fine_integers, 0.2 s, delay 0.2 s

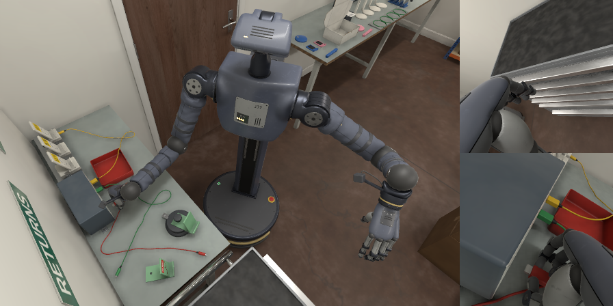R 481 -477 23, 21 -12 -97, -48 -88 0, 6, tips 19 32 107, 18 60 109, 7 46 62, -10 44 55, -22 42 50. L 432 456 323, 0 0 -100, -100 0 0, 96, tips 15 12 123, 21 -106 124, 4 -106 125, -13 -107 122, -28 -104 102. Base. Camera 839 125 1107, -59 -16 -79, -31 95 4
48087,-47736,2289,29602,-7578,3625,600,1940,3170,10703,1825,5988,10890,676,4552,6172,-996,4374,5492,-2213,4198,4984,43204,45641,32253,22210,-22213,-2,9600,1502,1198,12309,2112,-10564,12424,400,-10618,12530,-1256,-10691,12154,-2816,-10436,10223,0,0,0

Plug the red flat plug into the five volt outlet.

47680,-47969,-414,29665,-7577,3629,0,1939,4149,10136,2001,4945,10358,674,4554,6162,-1007,4393,5470,-2147,4183,5043,43241,45674,32212,22209,-22211,-2,9600,1502,1196,12309,2112,-10564,12424,400,-10617,12531,-1257,-10692,12154,-2817,-10435,10223,-3,-1,1
